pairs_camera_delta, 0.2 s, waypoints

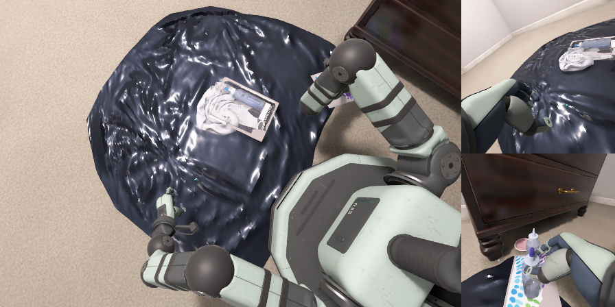R 392 -274 1017, 12 -59 80, 99 15 -4, 14, tips 12 21 104, 13 57 105, 5 38 53, -8 36 47. L -161 147 942, 32 -5 95, 49 86 -12, 11, tips 15 -23 91, 14 -56 92, 6 -36 62, -9 -34 56. Camera 1122, -1 -13 -99

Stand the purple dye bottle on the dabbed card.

R: position x=+0 y=+1 z=+8 rotation rx=+0.2 ry=-0.1 rz=+0.0 grip=-3 thumb thumb_x=+0 thumb_y=+0 thumb_z=+0 index index_x=+0 index_y=+0 index_z=+0 middle middle_x=+0 middle_y=+0 middle_z=+0 ring ring_x=+0 ring_y=+0 ring_z=+0 | L: position x=+0 y=+0 z=+0 grip=-1 thumb thumb_x=+0 thumb_y=-1 thumb_z=+0 index index_x=+0 index_y=+1 index_z=+0 middle middle_x=+0 middle_y=+0 middle_z=+0 ring ring_x=+0 ring_y=+0 ring_z=+0
